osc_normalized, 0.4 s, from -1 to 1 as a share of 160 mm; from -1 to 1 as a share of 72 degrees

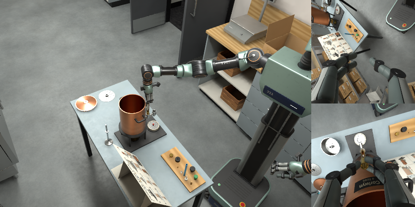R 490 -659 1104, 0 5 -100, 37 93 5, 8, tips 0 -13 145, 12 11 146, -12 14 147. L 419 193 1208, 22 -53 -82, -42 70 -57, 28, tips 0 23 145, 12 -22 147, -12 -22 146. Base. Camera 1311 236 2363, -48 -49 -73, -73 68 3

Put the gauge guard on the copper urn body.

[-0.001, -0.002, -0.001, 0.005, -0.018, 0.324, 0.73, 0.000, -0.078, 0.025, 0.000, 0.070, 0.019, 0.000, 0.063, 0.015, 0.000, 0.000, 0.000, 0.000, 0.000, 0.000, 0.54, 0.000, 0.000, 0.000, 0.000, 0.000, 0.000, 0.000, 0.000, 0.000, 0.000, 0.000, 0.000]
